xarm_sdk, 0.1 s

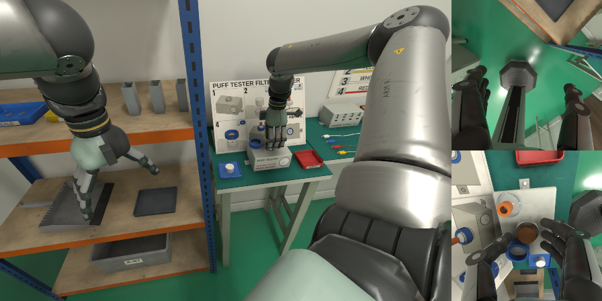R 458 -616 105, 0 0 -100, -84 55 0, 48, tips 0 -33 145, 23 31 146, 0 32 147, -23 31 146. L 477 -89 237, 0 0 -100, 0 -100 0, 126, tips 0 76 145, 23 -74 147, 0 -74 147, -23 -74 147. Base. Camera 117 -61 567, 57 -52 -63, -68 -73 0
right.set_servo_cartesian([458.4, -616.0, 104.7, -179.8, -0.1, -123.2])
right.set_gripper_position(322)
right.move_thumb(0.0, -33.3, 145.1)
right.move_index(23.0, 31.0, 146.2)
right.move_middle(0.0, 32.2, 146.8)
right.move_ring(-23.0, 31.0, 146.1)
left.set_servo_cartesian([476.8, -89.1, 236.7, -179.9, 0.1, 0.0])
left.set_gripper_position(850)
left.move_thumb(0.0, 75.7, 144.9)
left.move_index(23.0, -74.0, 146.6)
left.move_middle(0.0, -74.0, 146.6)
left.move_ring(-23.0, -74.0, 146.6)
base.move(0.0, 0.0, 0.0)

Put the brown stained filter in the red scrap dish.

right.set_servo_cartesian([458.6, -616.3, 104.6, -179.8, -0.1, -123.2])
right.set_gripper_position(284)
right.move_thumb(0.0, -29.3, 145.1)
right.move_index(23.0, 28.0, 147.2)
right.move_middle(0.0, 28.2, 146.8)
right.move_ring(-23.0, 28.5, 147.1)
left.set_servo_cartesian([477.0, -89.1, 236.6, -179.8, 0.2, 0.0])
base.move(-0.1, 0.1, 0.0)
